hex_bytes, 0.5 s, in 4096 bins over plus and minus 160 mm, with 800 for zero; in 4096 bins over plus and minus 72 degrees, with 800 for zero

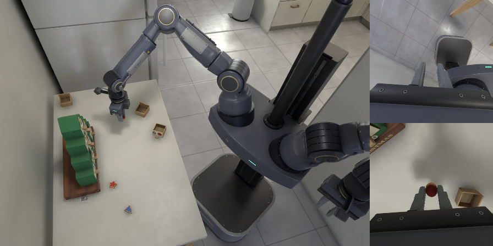R -232 932 728, -1 100 0, 14 0 99, 25. L 464 717 245, 0 100 0, -68 0 74, 25. Base. Camera 1012, 5 80 60, 100 -7 0

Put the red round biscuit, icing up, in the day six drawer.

1A580B8168008028C7C897FC7FE800800800800C63800800800
